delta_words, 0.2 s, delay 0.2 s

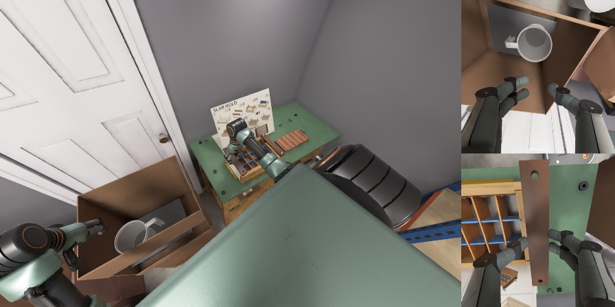R 22 703 482, -2 100 -2, -85 -3 -52, 28, tips 0 -22 144, 12 22 146, -12 22 146. L -443 544 85, -22 94 26, -76 0 -65, 28, tips 0 23 145, 12 -22 146, -12 -22 146. Base. Camera 1686, 0 80 60, 100 0 0

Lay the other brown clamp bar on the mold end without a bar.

R right 1 down 9 close 15t500519493i500484494m500484494 L right 0 tipaway 0 close 1t500500500i500500500m500500500 B500500500
